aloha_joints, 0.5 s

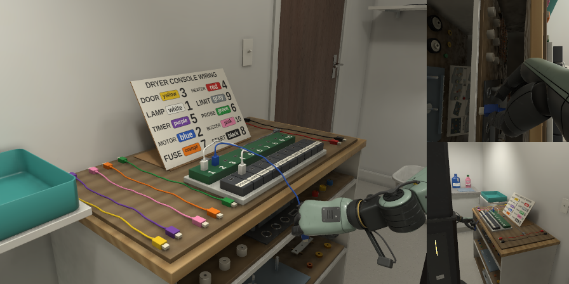R joints 26 0 64 -72 -59 48, 343 -356 763, -53 -53 -66, 63 -77 11, 1, tips 18 43 148, 25 72 150, 8 54 76, -14 52 68. Torso joints 786. Base. Camera 1087 -28 1267, -72 -62 -32, -65 76 0
[0.457, 0.003, 1.125, -1.259, -1.032, 0.833, 0.01, 0.018, 0.043, 0.148, 0.025, 0.072, 0.150, 0.008, 0.054, 0.076, -0.014, 0.052, 0.068, 0.786, 0.000, 0.000, 0.000]

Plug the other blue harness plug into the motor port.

[0.498, -0.168, 1.614, -0.994, -1.020, 0.382, 0.00, 0.027, 0.074, 0.134, 0.027, 0.042, 0.136, 0.008, 0.053, 0.077, -0.014, 0.051, 0.068, 0.786, 0.000, 0.000, 0.000]
